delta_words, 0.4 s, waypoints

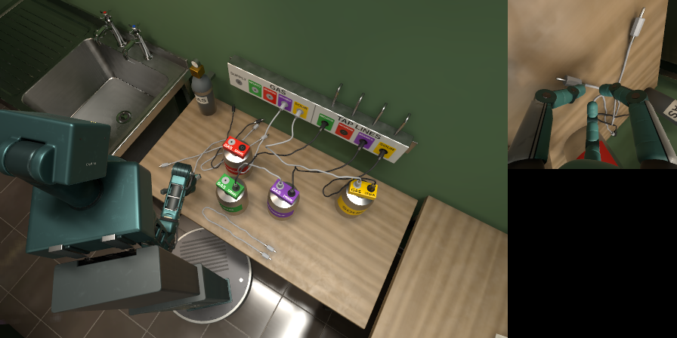R -319 1237 506, -7 83 55, 19 -53 83, 26, tips 0 -21 152, 18 11 153, -18 10 153. Base. Camera 1293, -2 91 41, 100 2 0

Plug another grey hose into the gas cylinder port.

R left 2 down 3 away 5 ccw 34 tipright 8 open 1t500500500i500500500m499500500 B500500500
